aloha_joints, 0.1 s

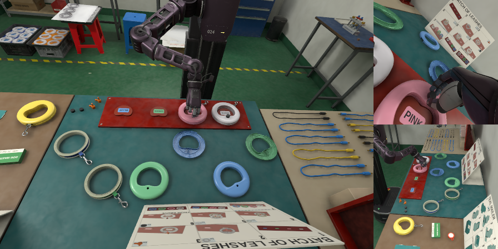R joints 69 46 -89 112 34 -72 76, 513 -126 57, 1 -2 -100, 100 -1 1, 12, tips 13 27 104, 20 52 105, 5 52 105, -8 35 49, -18 34 45. Torso joints 648. Base. Camera 1063 -255 648, -63 11 -77, 6 99 10
[1.209, 0.795, -1.551, 1.961, 0.601, -1.259, 1.328, 0.15, 0.013, 0.027, 0.104, 0.020, 0.052, 0.105, 0.005, 0.052, 0.105, -0.008, 0.035, 0.049, -0.018, 0.034, 0.045, 0.648, 0.000, 0.000, 0.000]

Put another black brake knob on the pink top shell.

[1.216, 0.792, -1.578, 1.954, 0.591, -1.242, 1.344, 0.00, 0.013, 0.031, 0.103, 0.019, 0.049, 0.105, 0.005, 0.050, 0.105, -0.008, 0.035, 0.049, -0.018, 0.034, 0.045, 0.649, 0.000, 0.000, 0.000]
